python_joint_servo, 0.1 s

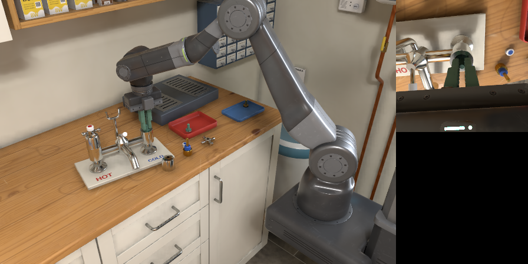R joints -28 44 66 0 70 39, 604 221 117, 0 0 -100, -19 -98 0, 9. Torso joints 484. Camera -264 785 708, 63 -58 -52, -68 -73 -2
arm.servo_j([-0.495, 0.761, 1.155, 0.003, 1.225, 0.687])
arm.gripper.move(0.009)
torso.move(0.484)

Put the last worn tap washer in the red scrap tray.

arm.servo_j([-0.495, 0.757, 1.152, 0.003, 1.233, 0.687])
arm.gripper.move(0.000)
